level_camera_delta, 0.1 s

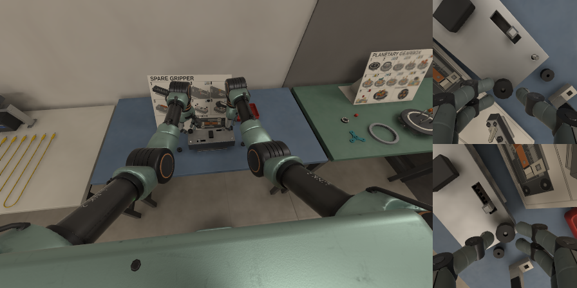R 74 624 518, 0 100 0, 39 0 92, 26, tips 0 -22 145, 12 22 147, -12 21 147. L -136 625 495, 0 100 0, -67 0 -74, 26, tips 0 22 145, 12 -22 147, -12 -21 146. Base. Camera 1530, 0 84 54, 100 0 0

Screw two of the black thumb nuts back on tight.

R501500499500443500501t500500500i500500500m500500500 L501500500500443500501t500500501i500500500m500500500 B500500500
